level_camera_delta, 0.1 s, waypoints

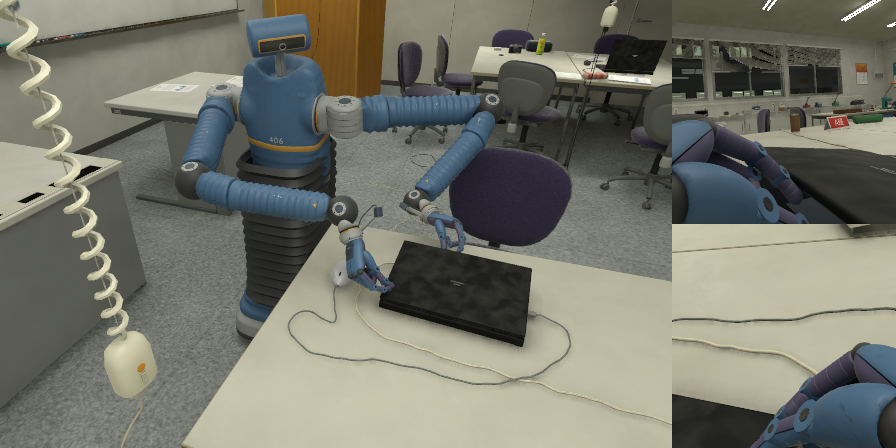R 147 731 921, 73 67 -15, -41 26 -87, 0, tips 17 34 144, 16 46 139, 7 36 67, -10 36 57. L 344 733 1074, 1 56 -83, -79 50 34, 18, tips 14 -17 144, 18 -64 142, 6 -34 81, -9 -31 70. Camera 1525, 1 51 86, 100 -1 0

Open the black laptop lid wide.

R491482545500500501500t498498500i499505504m500498508r501497509 L498500499503503524503t498505498i500498500m501500500r500500500
